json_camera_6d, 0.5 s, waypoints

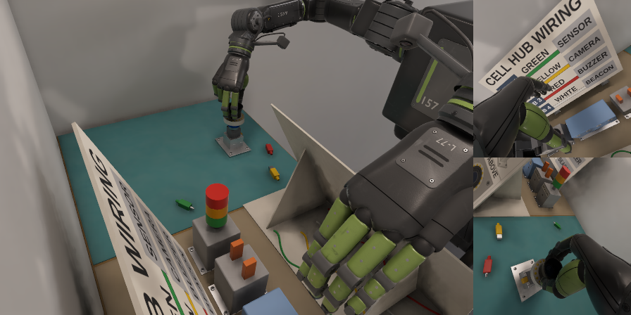R -6 -124 883, -5 77 63, -35 58 -74, 28, tips 16 23 124, 24 66 125, 6 66 125, -10 43 56, -22 42 51. L 117 88 321, -6 77 64, 86 -28 42, 96, tips 15 12 123, 21 -106 124, 4 -106 125, -13 -107 122, -28 -104 102. Base. Camera 588, 6 -77 -64
{"right": {"position": [-0.006, -0.124, 0.883], "rotation": [0.936, 0.260, -0.238, -0.349, 0.579, -0.737], "gripper": 0.028, "thumb": [0.016, 0.023, 0.124], "index": [0.024, 0.066, 0.125], "middle": [0.006, 0.066, 0.125], "ring": [-0.010, 0.043, 0.056], "little": [-0.022, 0.042, 0.051]}, "left": {"position": [0.117, 0.088, 0.321], "rotation": [-0.500, -0.576, 0.646, 0.864, -0.283, 0.416], "gripper": 0.096, "thumb": [0.015, 0.012, 0.123], "index": [0.021, -0.106, 0.124], "middle": [0.004, -0.106, 0.125], "ring": [-0.013, -0.107, 0.122], "little": [-0.028, -0.104, 0.102]}, "base": [0.000, 0.000, 0.000]}

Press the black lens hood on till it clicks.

{"right": {"position": [-0.005, -0.126, 0.882], "rotation": [0.936, 0.261, -0.237, -0.348, 0.578, -0.738], "gripper": 0.013, "thumb": [0.016, 0.046, 0.118], "index": [0.022, 0.054, 0.122], "middle": [0.006, 0.057, 0.121], "ring": [-0.010, 0.043, 0.056], "little": [-0.021, 0.041, 0.052]}, "left": {"position": [0.117, 0.088, 0.321], "rotation": [-0.500, -0.578, 0.645, 0.864, -0.283, 0.416], "gripper": 0.096, "thumb": [0.015, 0.012, 0.123], "index": [0.021, -0.106, 0.124], "middle": [0.004, -0.106, 0.125], "ring": [-0.013, -0.107, 0.122], "little": [-0.028, -0.104, 0.102]}, "base": [0.000, 0.000, 0.000]}
